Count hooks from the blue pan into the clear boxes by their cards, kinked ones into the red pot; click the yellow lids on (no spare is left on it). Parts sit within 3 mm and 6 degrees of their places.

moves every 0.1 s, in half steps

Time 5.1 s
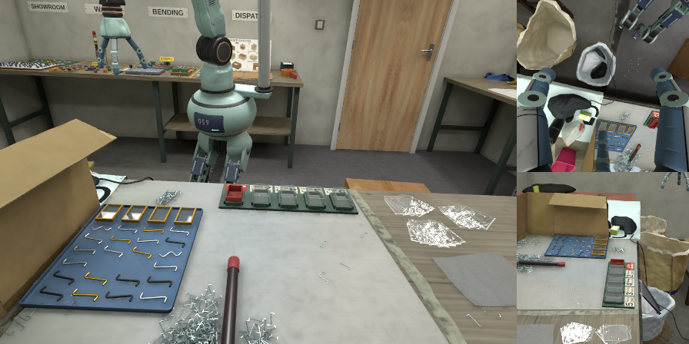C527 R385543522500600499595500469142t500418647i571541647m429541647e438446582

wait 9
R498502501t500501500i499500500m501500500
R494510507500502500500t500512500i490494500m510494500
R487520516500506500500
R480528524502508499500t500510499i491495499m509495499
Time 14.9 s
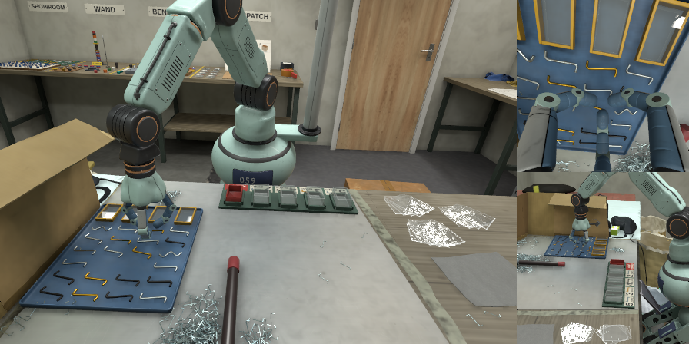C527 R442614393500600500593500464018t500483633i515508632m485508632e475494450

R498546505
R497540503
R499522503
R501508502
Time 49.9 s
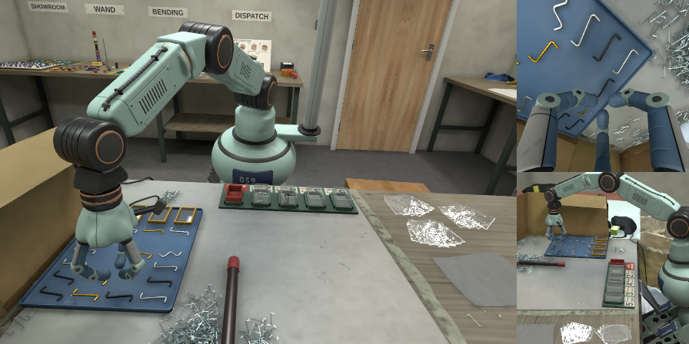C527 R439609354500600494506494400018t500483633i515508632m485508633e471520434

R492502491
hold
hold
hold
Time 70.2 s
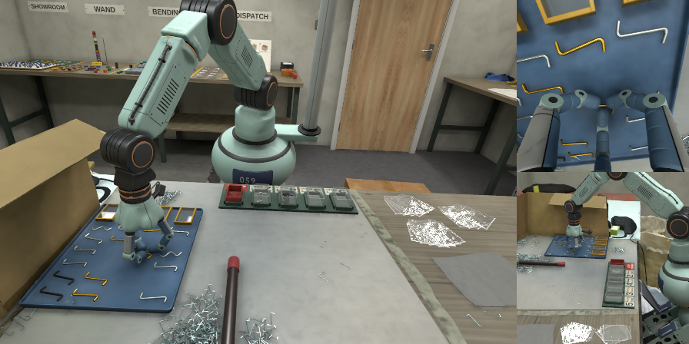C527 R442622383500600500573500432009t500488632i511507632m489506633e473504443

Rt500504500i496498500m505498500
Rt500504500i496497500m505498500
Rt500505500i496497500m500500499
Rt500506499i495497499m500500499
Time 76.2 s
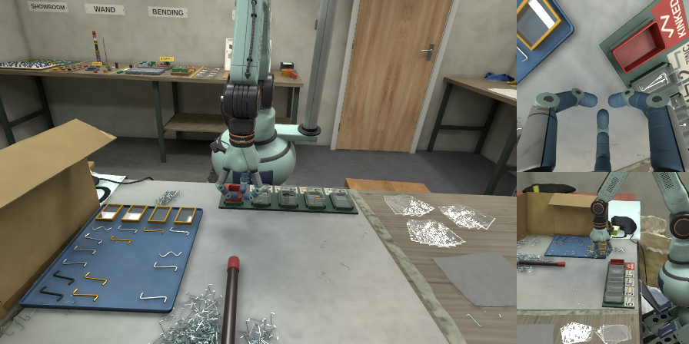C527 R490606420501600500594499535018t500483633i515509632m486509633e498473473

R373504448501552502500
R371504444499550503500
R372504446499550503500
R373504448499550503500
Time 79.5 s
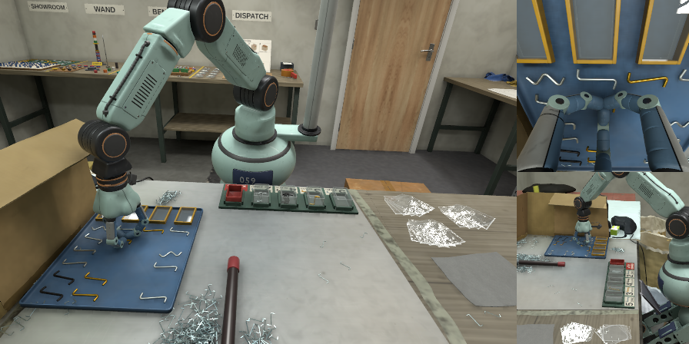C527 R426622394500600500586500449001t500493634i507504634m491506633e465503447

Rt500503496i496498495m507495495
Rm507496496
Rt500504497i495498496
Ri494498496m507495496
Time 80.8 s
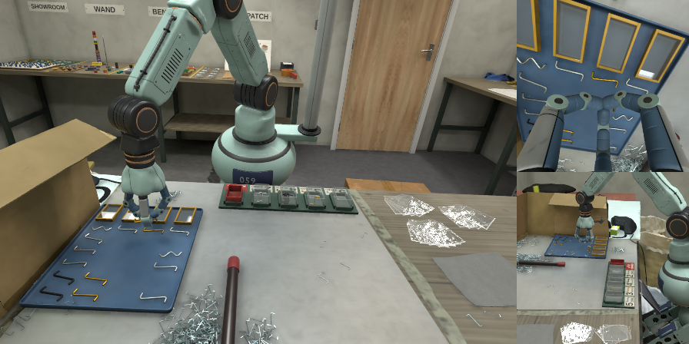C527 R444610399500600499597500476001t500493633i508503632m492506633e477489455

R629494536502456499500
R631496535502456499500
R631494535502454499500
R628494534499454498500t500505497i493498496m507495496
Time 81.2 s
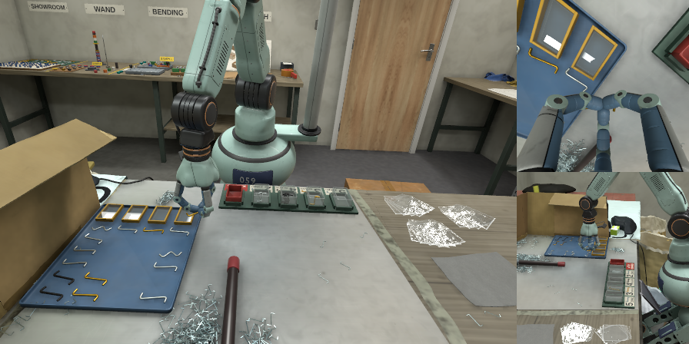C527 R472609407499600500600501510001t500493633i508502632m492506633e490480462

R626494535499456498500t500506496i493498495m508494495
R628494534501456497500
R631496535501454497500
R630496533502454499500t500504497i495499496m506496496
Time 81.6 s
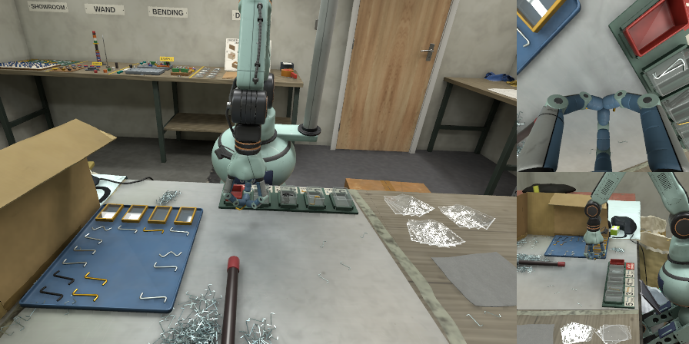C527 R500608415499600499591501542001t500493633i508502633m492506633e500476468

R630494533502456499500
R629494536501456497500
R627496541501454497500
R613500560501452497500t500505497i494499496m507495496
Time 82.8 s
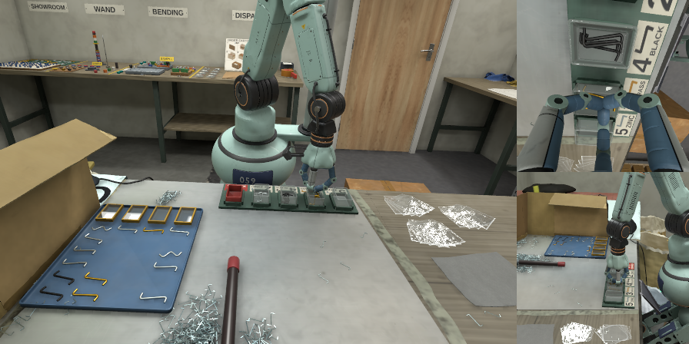C527 R545613444500600500543500590001t500493633i508502633m492506633e516474474

hold
hold
Rt500503498i496500497m505496497
Rt500498498i500502498m500499498
Rt500492500i505505500m495502500
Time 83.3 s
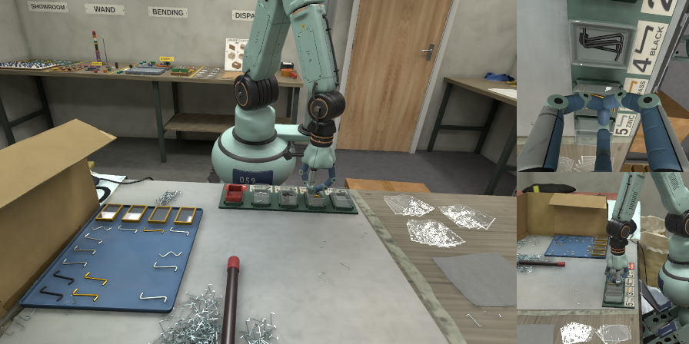C527 R545613444500600500543500590002t500492633i509503632m492506633e516474474

Rt500491500i506506500m494503500
Rt500492501i506505501m494503501
Rt500497500
Ri501501500
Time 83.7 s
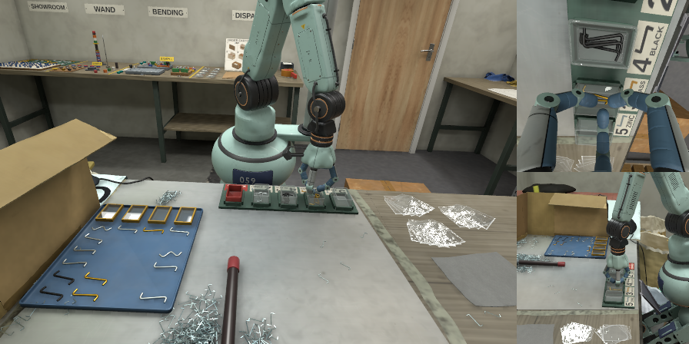C527 R545613444500600500543500590016t500483633i514508632m486508633e516474474

hold
hold
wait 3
R500490500
R497470499
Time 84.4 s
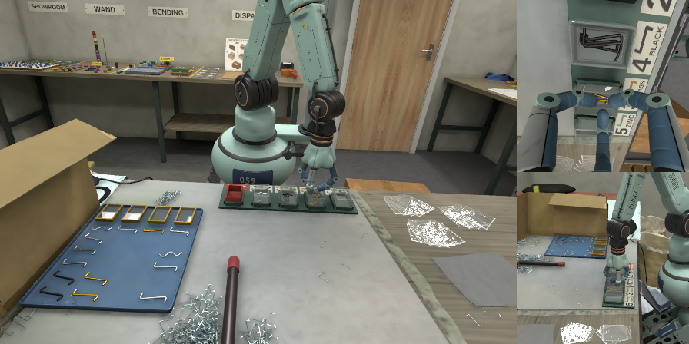C527 R545612444500600500543500590017t500483633i514509632m485508633e516474475

R478462485500508500500
R445470463500524500500
R416484442500536500500
R396494430500544500500
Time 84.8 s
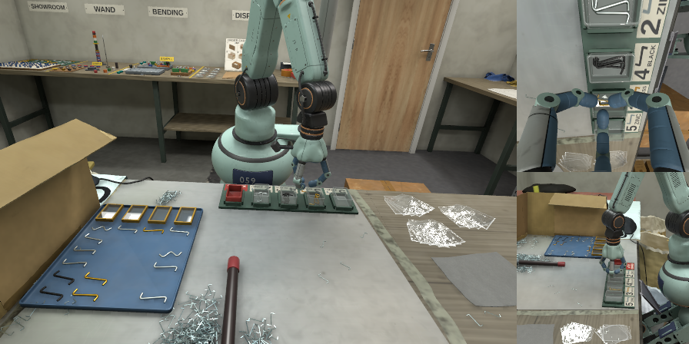C527 R535606437500600500557500582018t500483633i514509632m485509633e509471478

R390500426500546500500
R390502426499546503500
R387504425499546503500
R384504424499548503500
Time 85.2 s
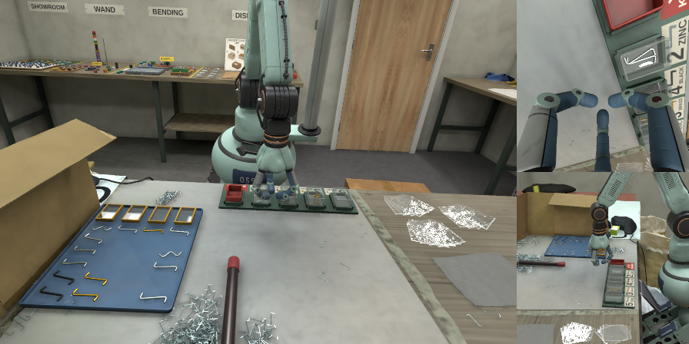C527 R510606420501600500582499558018t500483633i514509632m485509633e503474472

R387504425499548503500
R386502423499548503500
R386502423499548503500
R386504423499548503500
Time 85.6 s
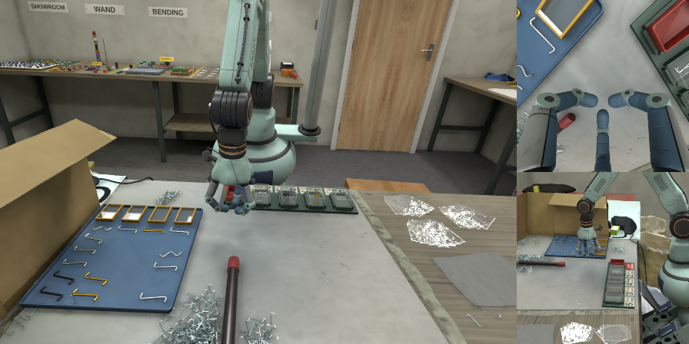C527 R486606404501600500597499525018t500483633i514509632m485508633e495480462

R384504424499548503500
R384504424499548503500
R387504425499548503500
R386504423499548503500
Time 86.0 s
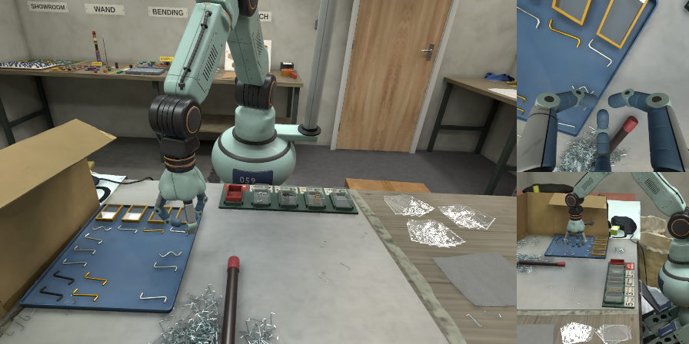C527 R461607387500600500599500489018t500483633i514509632m485508633e484490451

R386504423498548501500
R387508425498546501500
R396514430499544503500
R410520437499540503500
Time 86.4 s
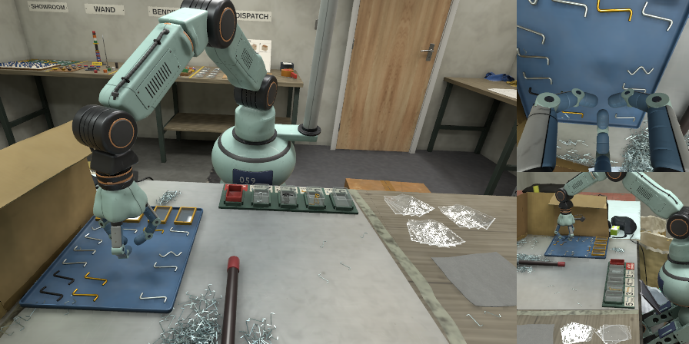C527 R437608371500600501590500456018t500483633i514509632m485508633e471508440

R429522452498532501500
R451520467498522501500
R475512482499512503500
R491506493
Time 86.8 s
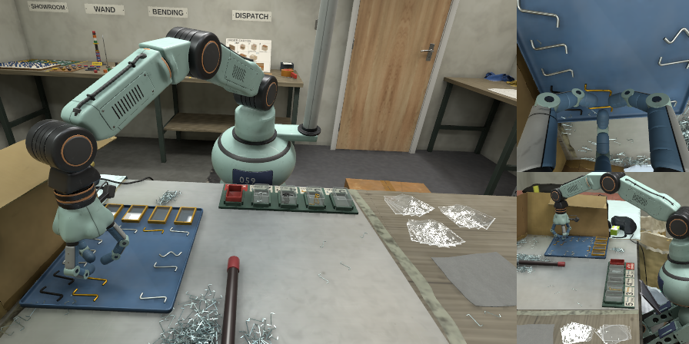C527 R426612363500600500581500441018t500483633i514509632m485508633e464522436

R499500498498500501500
R500500500
hold
hold
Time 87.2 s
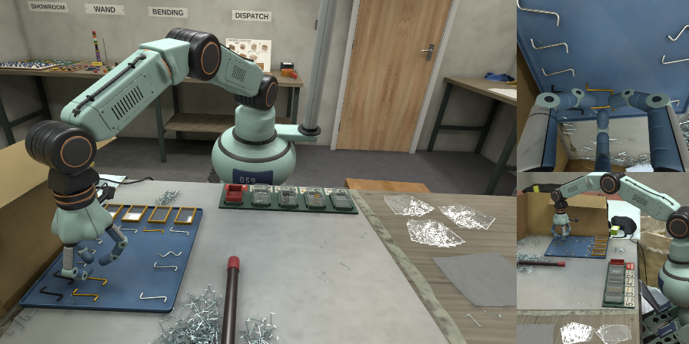C527 R425613363500600500580500440018t500483633i514509632m485508633e464522436

hold
R501520502
R502540506
R502546506
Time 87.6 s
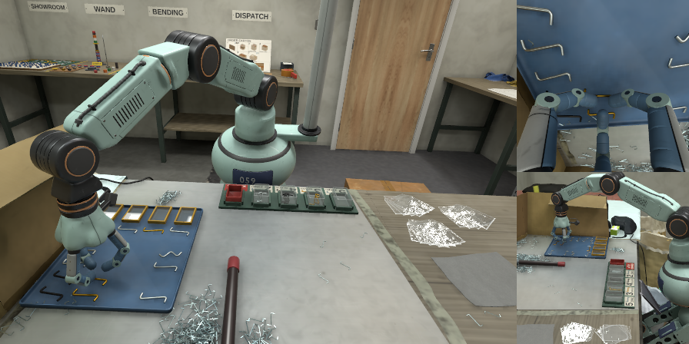C527 R425618363500600500580500440018t500483633i514509632m485508633e464523435

R502540504
R501524502
hold
hold
Rt500505500i496497500m504498500
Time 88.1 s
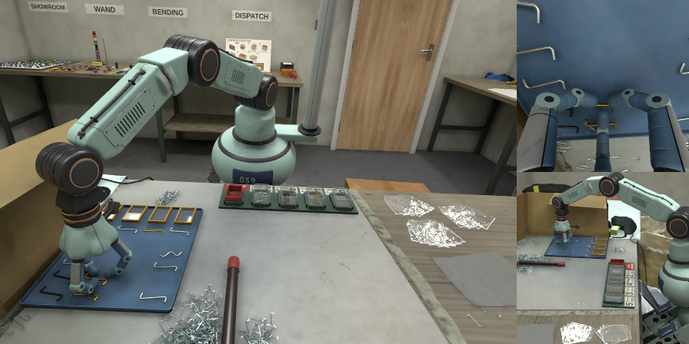C527 R425622364500600500580500440017t500483633i514509632m485508633e463525434

hold
Rt500505500m504498500
Rt500505500i496497500m504497500
Rt500504500i496498500m504497500
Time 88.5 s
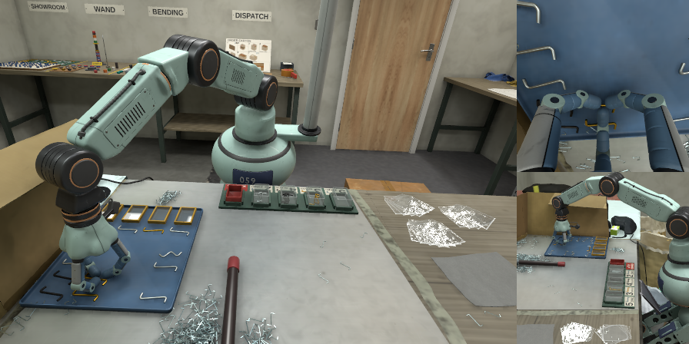C527 R425622364500600500580500440007t500489633i510506632m490506633e463525434

Rt500505500i496498500m504498500
Rt500505500i495498500m500501500
Ri495497499m500500499
Rt500502498i497499498m503498498
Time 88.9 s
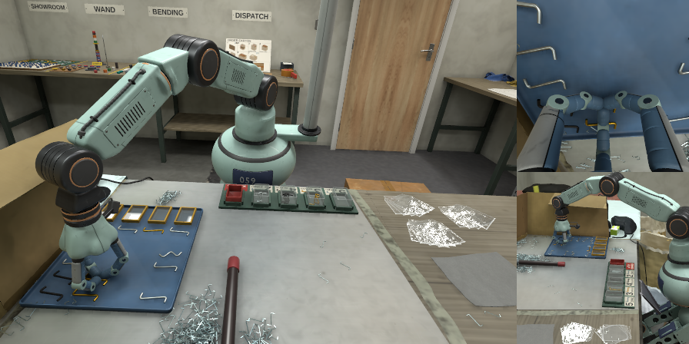C527 R425622364500600500580500440002t500493634i507504634m491506633e463525434

Rt500503496i496497495m506496496
Ri495497495m507496496
Rt500505496i493496495m509495495
Rt500506496i492496495
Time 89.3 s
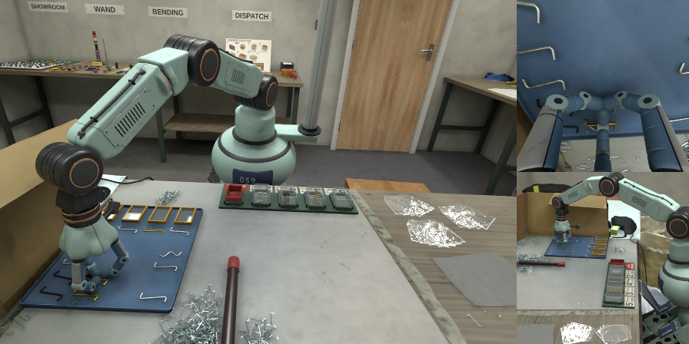C527 R425622364500600500580500440001t500493633i507504633m491505633e463525434

Ri492496494m509494494
hold
R500500500
R503488501500498500500
R506470504500494500500
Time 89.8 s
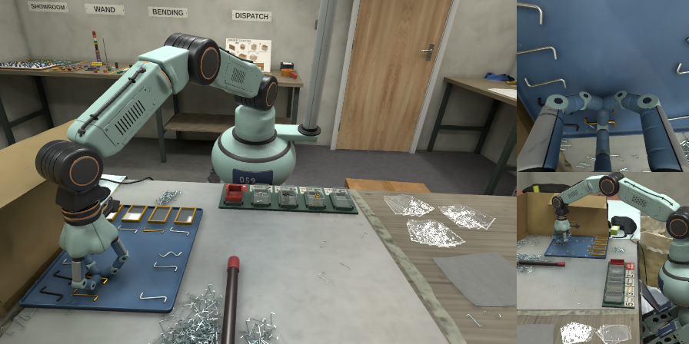C527 R426620364500600500581500441001t500493633i507503633m491505633e464525435

R521450513500484500500
R543444525502474499500
R577456541502464499500
R603478556500458500500
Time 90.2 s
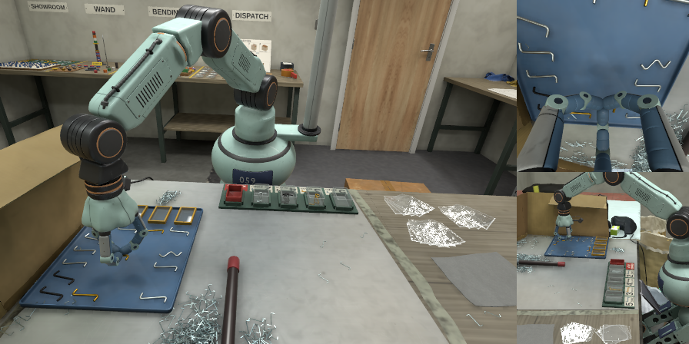C527 R438611371500600500592500460001t500493633i507503633m491505633e470510439

R616490563500454500500
R618494562502454499500
R616496563502456499500
R617494565502456499500
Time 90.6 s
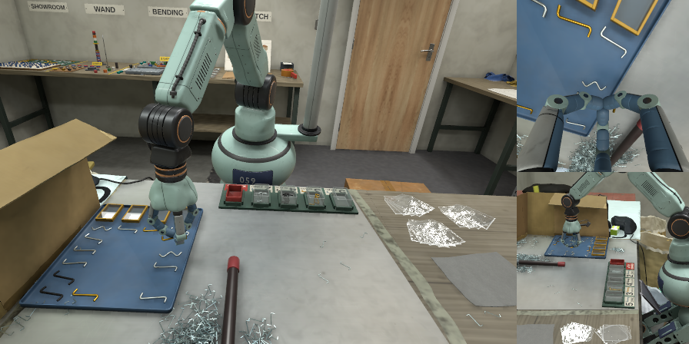C527 R464609385499600499600501494001t500493633i507503633m491505633e484493448

R616494563502458499500
R616496561501458497500
R613496560501456497500
R616494563502456499500
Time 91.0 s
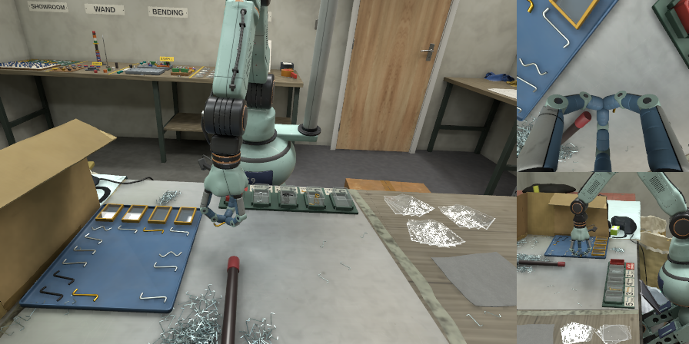C527 R489608399499600499596501526001t500493633i507503633m491505633e495483458

R616494563502456499500
R618496562502456499500
R616496561502458499500
R615496559501458497500
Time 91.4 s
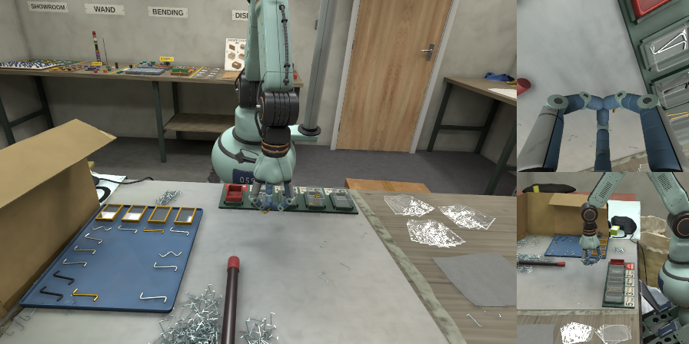C527 R515607413499600499583501556001t500493633i507503633m491505633e504477466

R614496562501456497500
R610496568502456499500
R599500579502456499500
R588504593501456497500
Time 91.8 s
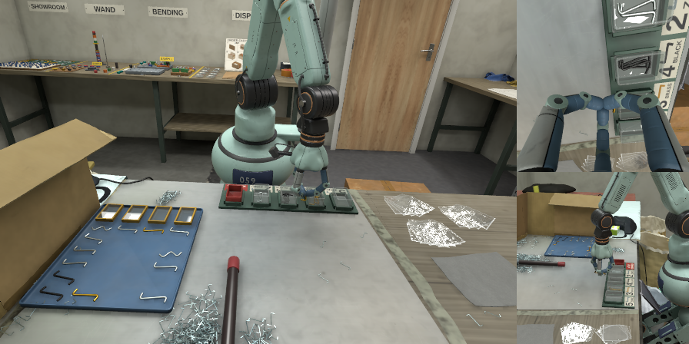C527 R538607430499600499559501581001t500493633i507503633m491505633e511474473

R563512590501462497500
R543520579501470497500
R522528547502482499500
R508532518
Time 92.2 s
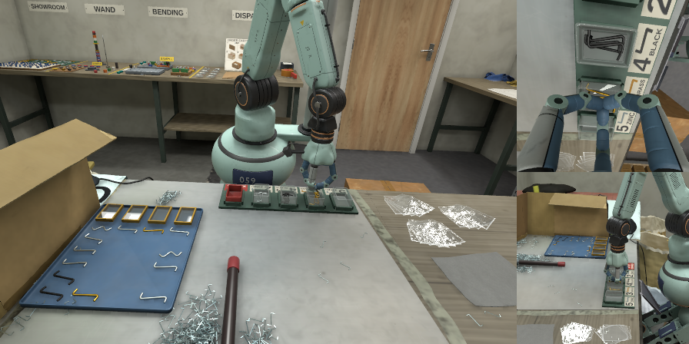C527 R545612444499600499542501591001t500493633i507503633m491505633e515473476

R502520504
R500506500
hold
hold
hold
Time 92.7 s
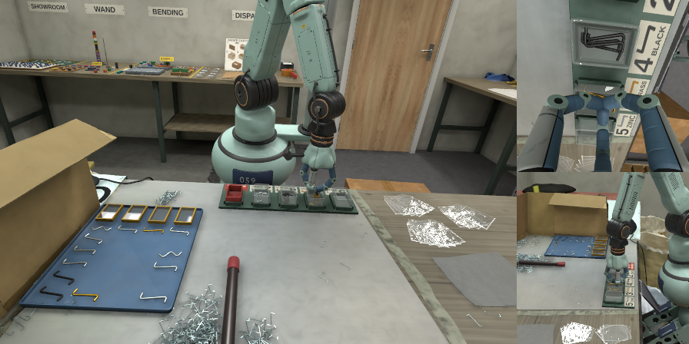C527 R546613444500600500543500590001t500493633i507503633m491505633e516474474

Rt500505496i493497495m508495495
Rt500499498i499500497m503499497
Rt500493499i505504499m497502499
Rt500491500i507505500m494503500
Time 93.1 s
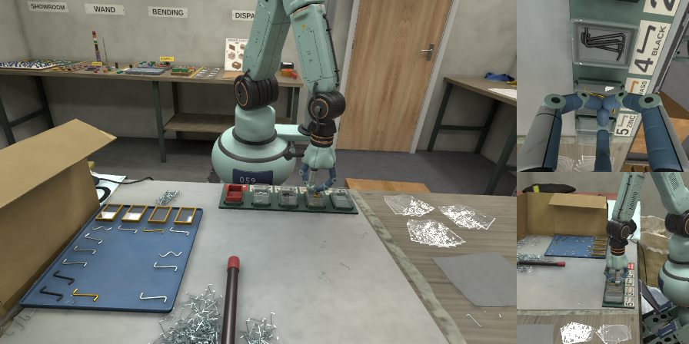C527 R546613444500600500543500590006t500489632i509505632m490506632e516474474

Rt500491501i507506501m493504501
Rt500496501i504503501m496502501
Rt500499500
hold
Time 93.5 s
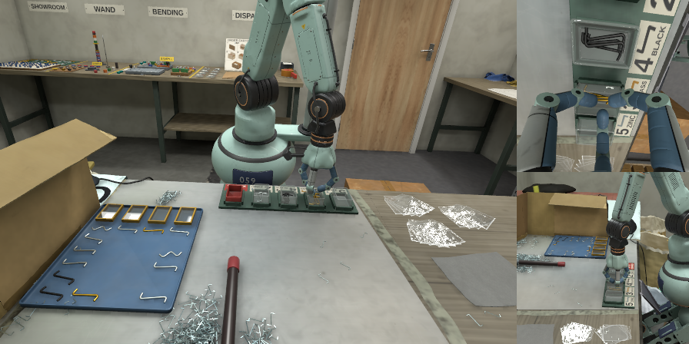C527 R546613444500600500543500590017t500483633i514509633m486508632e516474474

hold
Rm499501501
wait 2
R500490500
R497470499
R480462485500508500500
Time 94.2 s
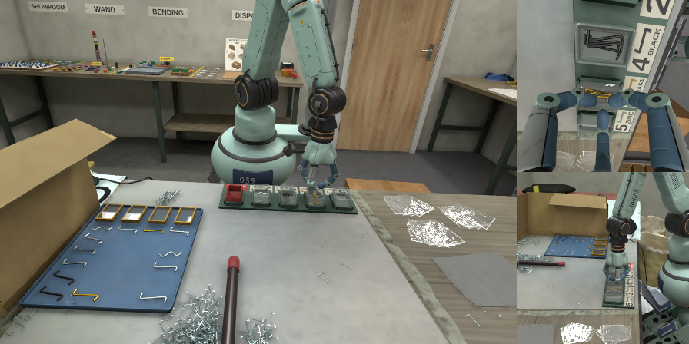C527 R545609443500600500543501590018t500483633i514509633m485509633e515473476

R449470459502524499500
R423484437503536501500m501500500
R407494425502542504500
R397500418502546504500
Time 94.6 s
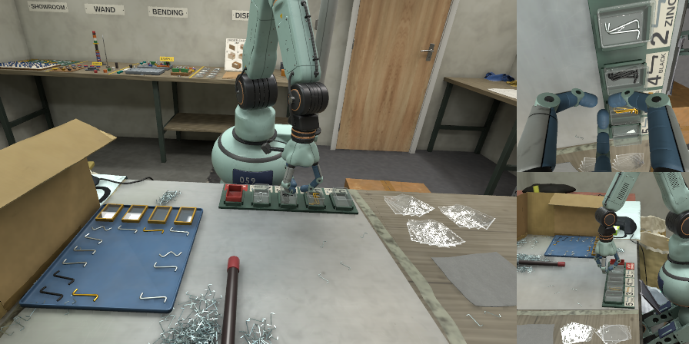C527 R528606429500600501566499575018t500483633i514509633m485509633e508472476

R394504415501548502500
R394504415499548503500
R396504416500548504500
R394504415500548504500
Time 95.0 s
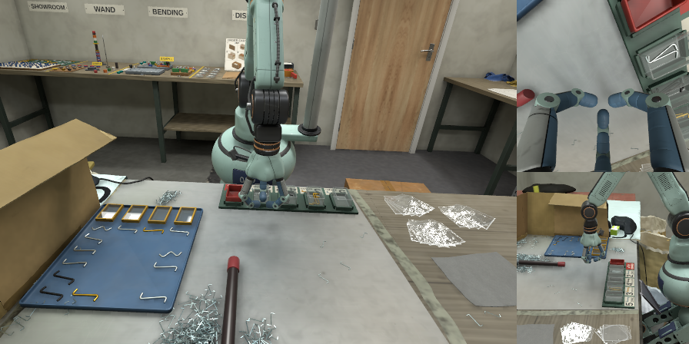C527 R504606410499600503589499546018t500483633i514509633m486509633e502477467

R396504416502548504500
R396504416502548504500
R394506415500548504500
R394506415500548504500
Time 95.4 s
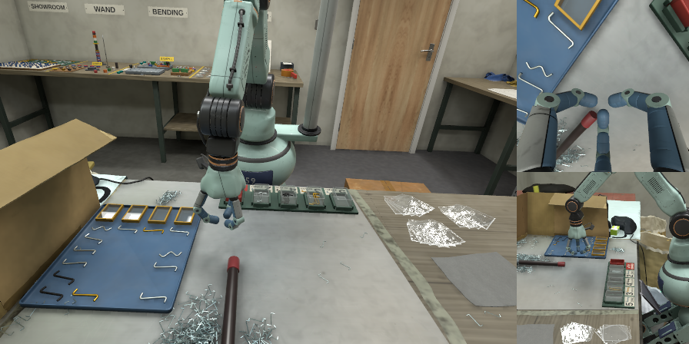C527 R482607392499600504599500512018t500483633i514509633m486509633e494485455

R394508415500548504500
R401514421500546504500
R413520431502540504500
R433520446501530502500
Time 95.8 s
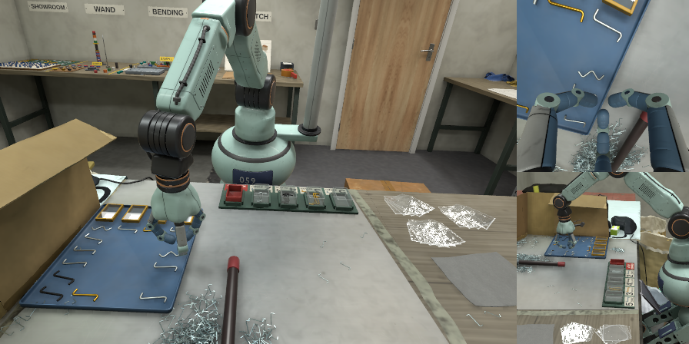C527 R461610376499600506598502480018t500483633i514509633m486509633e484499443

R456518463499522503500
R476512480499512503500
hold
hold
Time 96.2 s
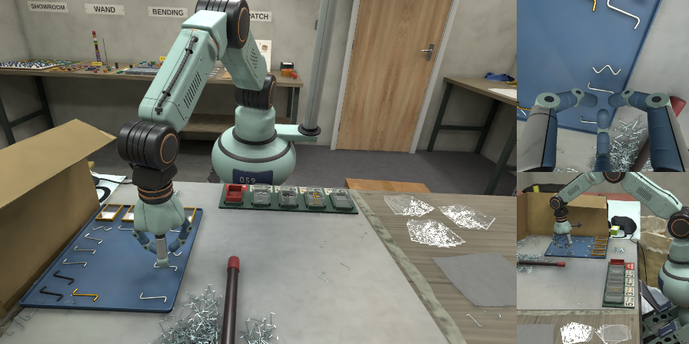C527 R457612372499600506596503473018t500483633i514509633m486509633e481505439

R502498499498500501500
hold
R500500500
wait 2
R500500500500506500500
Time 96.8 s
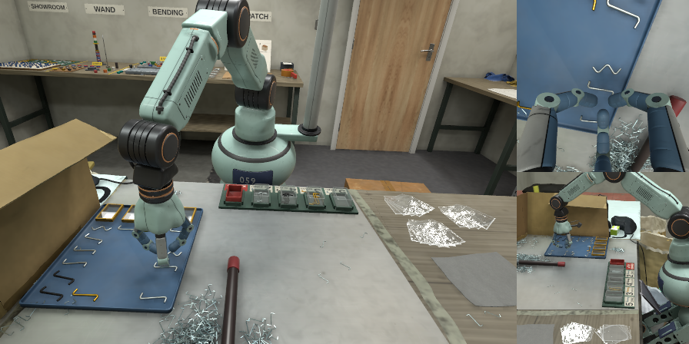C527 R457612372499600506596503473018t500483633i514509633m486509633e481505439

R500500500500514500500
R498502501498522501500
R498502501498530501500
R498500501498534501500
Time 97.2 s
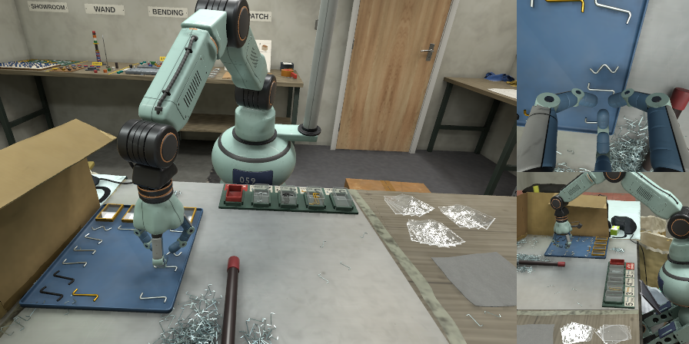C527 R457612372499600505590503457018t500483633i514509633m486509633e481505440

R497502499498534501500
R497502499498534501500
R497502499498534501500
R496500500498534501500
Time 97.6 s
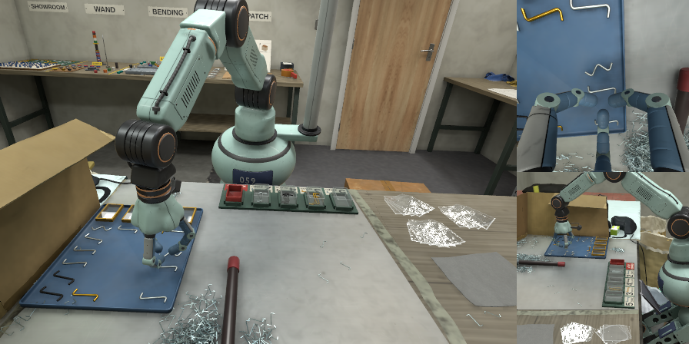C527 R456613372500600504576502435018t500483633i514509633m486509633e480504440

R496500500498534501500
R498500501498534501500
R498502501498536501500
R497502499500536500500
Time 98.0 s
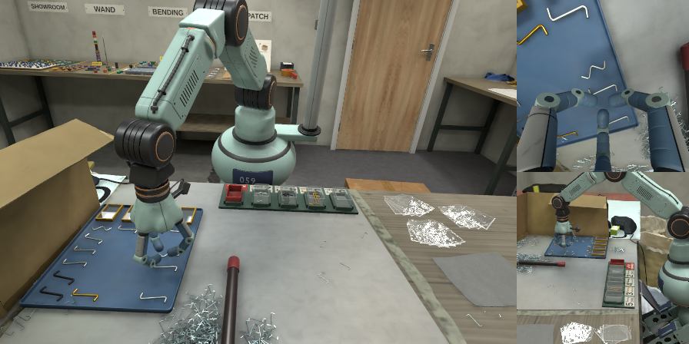C527 R455613372500600502557502418018t500483633i514509633m486509633e480504440

R497502499500534500500
R497500499498534501500
R496500502498534501500
R496502502498534501500
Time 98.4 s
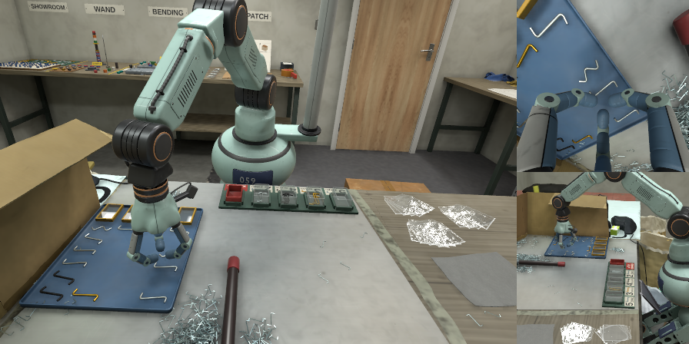C527 R455613372501600502533501406018t500483633i514509633m486509633e479504440

R497502499499534503500
R497500499499534503500
R498504501498532501500
R498522501498526501500
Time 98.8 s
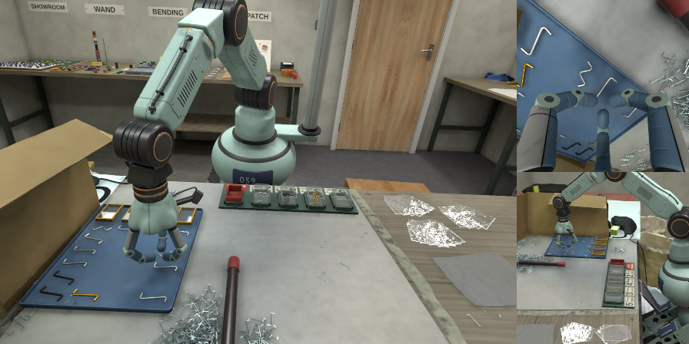C527 R454613372500600500508500400018t500483633i514509633m486509633e479504440

R498538501500520500500
R500542500
R500534500
R500520500498500501500
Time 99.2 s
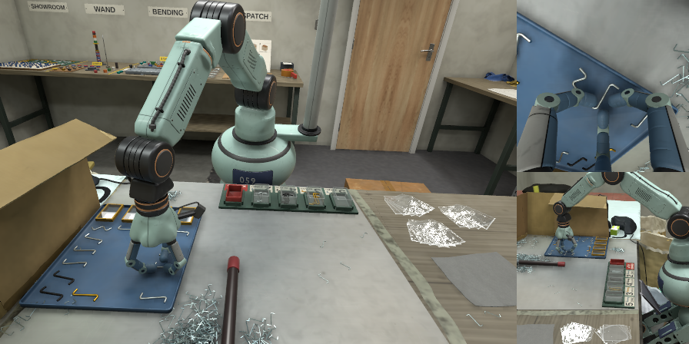C527 R454621372500600500499500400018t500483633i514509633m486509633e478508438

hold
hold
Rm499500500
Rt500505500i496497500m504497500
hold
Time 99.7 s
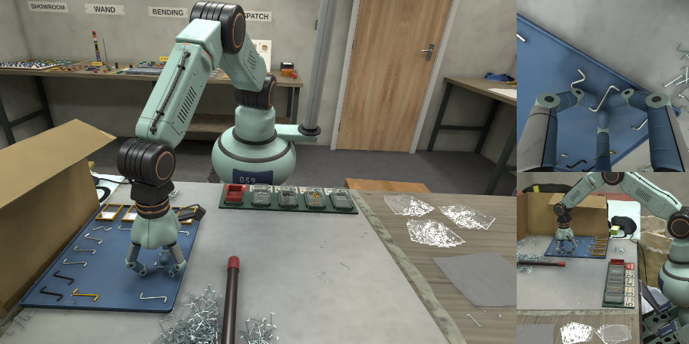C527 R454622372500600500499500400016t500484633i514508633m486508633e478508438

Rt500505500i496497500m504497500
Rt500505500i495497500m505497500
Rt500505500m505497500
Rt500505500i495498500
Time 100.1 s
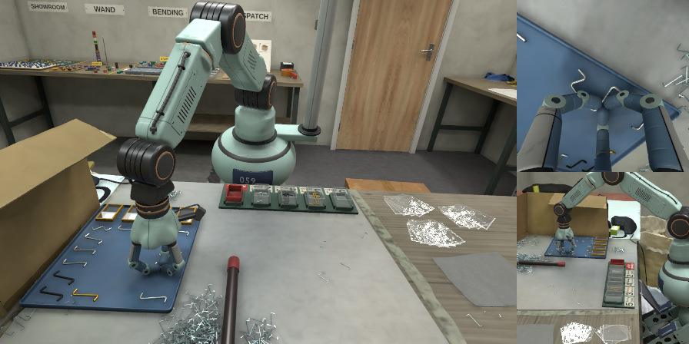C527 R454622372500600500499500400004t500490633i509505633m491505633e478508438

Rt500499499i495497499m505497499
Rt500502498i498498497m503498497
Rt500504496i496496495m505496495
hold
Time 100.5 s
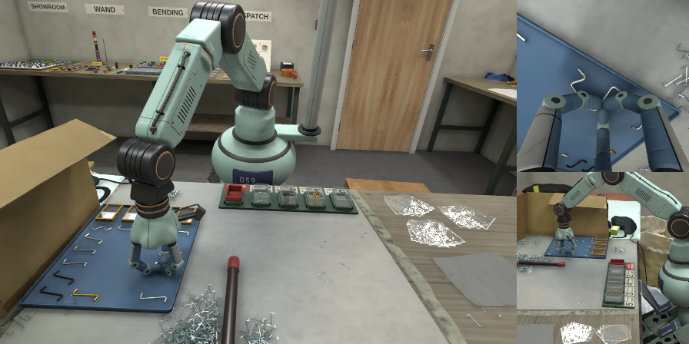C527 R454622372500600500499500400002t500490633i507505633m493505633e478508438

hold
hold
R503486501500498500500t500505498i495496496m505496496
R506470504500494500500t500506497i494496495m506496495
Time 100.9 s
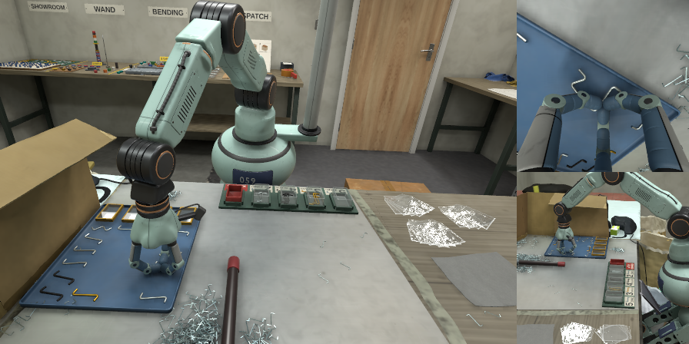C527 R454621372500600500499500400002t500490632i507505633m493505633e479507438

R523452512500484500500i493495494m507495494
R545442524502472499500
R579456538502462499500
R608480549500456500500
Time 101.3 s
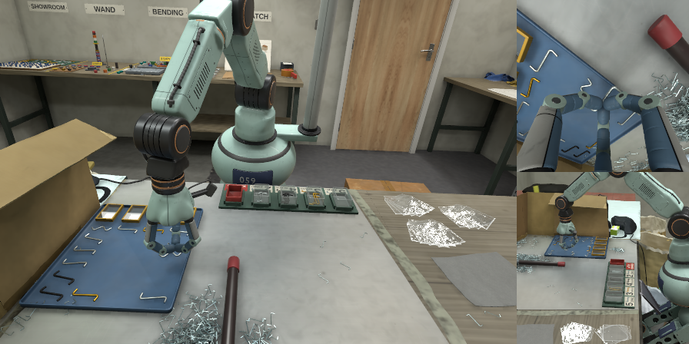C527 R464611377500600500518500402001t500491632i507505633m493505633e484497444

R622490556500452500500
R622492556502454499500
R622494556501454497500
R620496555501454497500
